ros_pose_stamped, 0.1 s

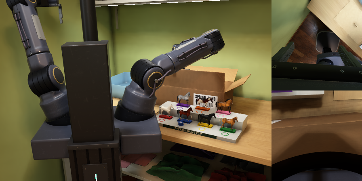R 471 -409 97, -4 3 -100, 55 83 0, 23. L 457 264 504, 0 0 -100, 0 -100 0, 110. Base. Camera -997 -123 565, 95 -3 -30, -4 -100 -4
right_pose: {position: {x: 0.4710, y: -0.4091, z: 0.0968}, orientation: {x: -0.289, y: -0.957, z: -0.007, w: 0.025}}
right_gripper: {position: 0.0230}
left_pose: {position: {x: 0.4570, y: 0.2638, z: 0.5041}, orientation: {x: -1.000, y: 0.000, z: 0.001, w: 0.000}}
left_gripper: {position: 0.1100}
base: {forward: 0.0000, left: 0.0000, turn_left: 0.000}

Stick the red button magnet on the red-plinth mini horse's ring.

right_pose: {position: {x: 0.4706, y: -0.4088, z: 0.1003}, orientation: {x: -0.289, y: -0.957, z: -0.007, w: 0.025}}
right_gripper: {position: 0.0206}
left_pose: {position: {x: 0.4571, y: 0.2637, z: 0.5041}, orientation: {x: -1.000, y: 0.000, z: 0.000, w: 0.000}}
